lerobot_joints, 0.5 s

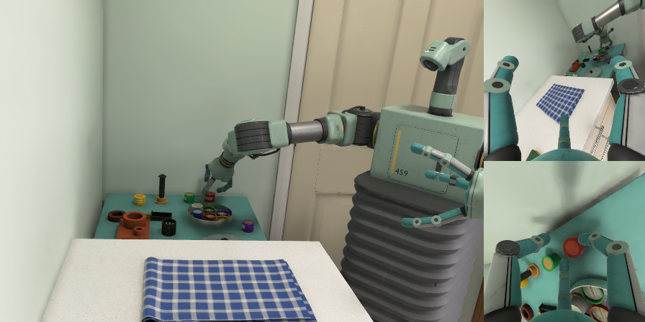R joints 88 20 114 116 -37 -51 144, 168 -692 855, -15 -56 -82, 21 79 -58, 50, tips 0 -33 146, 28 17 146, -28 16 146. L joints 55 47 -29 105 -70 72 -154, 476 117 1184, 5 -100 -8, -100 -4 -3, 142, tips 0 82 147, 71 -41 147, -71 -41 147. Torso joints 347. Base. Camera 1366 373 1455, -75 -59 -29, -63 77 9
{"right_j1.pos": 88.2, "right_j2.pos": 19.8, "right_j3.pos": 113.6, "right_j4.pos": 116.2, "right_j5.pos": -36.6, "right_j6.pos": -50.6, "right_j7.pos": 143.7, "right_grip.pos": 35, "right_thumb_x.pos": 0.0, "right_thumb_y.pos": -33.4, "right_thumb_z.pos": 146.0, "right_index_x.pos": 28.4, "right_index_y.pos": 16.7, "right_index_z.pos": 146.0, "right_middle_x.pos": -28.5, "right_middle_y.pos": 16.4, "right_middle_z.pos": 145.9, "left_j1.pos": 55.2, "left_j2.pos": 47.3, "left_j3.pos": -28.7, "left_j4.pos": 105.4, "left_j5.pos": -69.7, "left_j6.pos": 71.7, "left_j7.pos": -154.1, "left_grip.pos": 100, "left_thumb_x.pos": 0.0, "left_thumb_y.pos": 82.0, "left_thumb_z.pos": 146.6, "left_index_x.pos": 71.1, "left_index_y.pos": -41.0, "left_index_z.pos": 146.5, "left_middle_x.pos": -71.1, "left_middle_y.pos": -41.0, "left_middle_z.pos": 146.5, "t1.pos": 347.1, "forward.pos": 0.0, "left.pos": 0.0, "turn_left.pos": 0.0}

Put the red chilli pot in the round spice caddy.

{"right_j1.pos": 86.3, "right_j2.pos": 20.9, "right_j3.pos": 115.3, "right_j4.pos": 113.9, "right_j5.pos": -35.4, "right_j6.pos": -49.6, "right_j7.pos": 143.5, "right_grip.pos": 18, "right_thumb_x.pos": 0.0, "right_thumb_y.pos": -26.2, "right_thumb_z.pos": 146.2, "right_index_x.pos": 22.3, "right_index_y.pos": 13.0, "right_index_z.pos": 146.3, "right_middle_x.pos": -22.2, "right_middle_y.pos": 12.8, "right_middle_z.pos": 146.2, "left_j1.pos": 55.2, "left_j2.pos": 47.2, "left_j3.pos": -28.7, "left_j4.pos": 105.4, "left_j5.pos": -69.7, "left_j6.pos": 71.7, "left_j7.pos": -154.1, "left_grip.pos": 100, "left_thumb_x.pos": 0.0, "left_thumb_y.pos": 82.0, "left_thumb_z.pos": 146.6, "left_index_x.pos": 71.1, "left_index_y.pos": -41.0, "left_index_z.pos": 146.5, "left_middle_x.pos": -71.1, "left_middle_y.pos": -41.1, "left_middle_z.pos": 146.5, "t1.pos": 347.1, "forward.pos": 0.0, "left.pos": 0.0, "turn_left.pos": 0.0}
